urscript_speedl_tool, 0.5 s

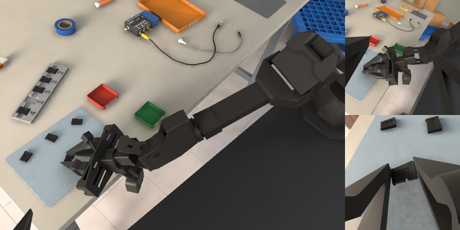R -154 577 278, -82 54 18, 24 3 97, 24. L -155 345 98, 35 18 92, 94 -6 -35, 66. Camera 602, 10 81 58, 99 -12 0

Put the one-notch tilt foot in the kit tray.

speedl(in_tool([0.110, 0.099, -0.146, 0.08, 0.10, 0.02]), a=5) # right
rq_move(170) # right
speedl(in_tool([0.000, 0.000, 0.000, 0.00, 0.00, 0.00]), a=5) # left
rq_move(0) # left
